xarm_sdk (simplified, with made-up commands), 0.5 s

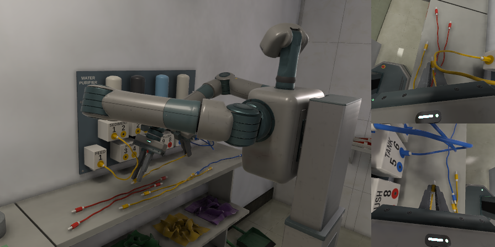R 552 -107 83, 7 -44 -89, -99 5 -10, 13. L 491 273 83, 1 46 -89, 94 31 17, 13. Camera -341 969 590, 63 -74 -25, -75 -66 6
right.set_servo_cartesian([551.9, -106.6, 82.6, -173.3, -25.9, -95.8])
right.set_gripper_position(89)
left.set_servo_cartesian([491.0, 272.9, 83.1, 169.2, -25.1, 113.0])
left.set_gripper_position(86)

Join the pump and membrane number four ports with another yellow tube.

right.set_servo_cartesian([547.3, -90.4, 112.3, -174.5, -26.0, -75.4])
right.set_gripper_position(0)
left.set_servo_cartesian([438.2, 245.5, 96.2, 171.6, -25.6, 99.0])
left.set_gripper_position(0)
